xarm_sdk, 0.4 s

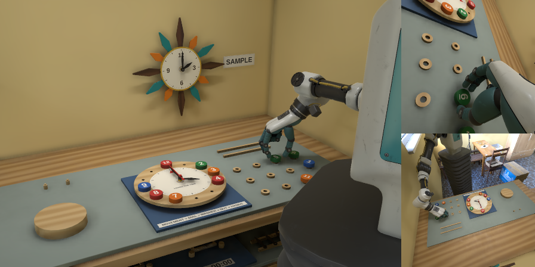R 433 -563 44, 0 0 -100, 86 50 0, 35, tips 15 22 124, 24 72 125, 6 72 126, -10 40 66, -22 39 60. Base. Camera -48 577 590, 52 -77 -37, -83 -56 0
arm.set_servo_cartesian([432.9, -563.1, 44.3, 179.9, 0.2, 120.1])
arm.set_gripper_position(307)
arm.move_thumb(15.2, 21.8, 124.2)
arm.move_index(23.5, 71.6, 125.5)
arm.move_middle(6.2, 71.5, 125.7)
arm.move_ring(-9.8, 40.1, 66.0)
arm.move_little(-21.6, 38.9, 59.6)
base.move(0.0, 0.0, 0.0)

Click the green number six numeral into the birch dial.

arm.set_servo_cartesian([435.1, -563.2, 33.8, 179.9, 0.2, 120.1])
arm.set_gripper_position(116)
arm.move_thumb(16.1, 33.7, 122.3)
arm.move_index(23.1, 65.9, 124.4)
arm.move_middle(6.2, 65.5, 123.7)
arm.move_ring(-9.8, 40.1, 63.0)
arm.move_little(-20.5, 38.9, 56.6)
base.move(-0.2, 0.0, 0.0)
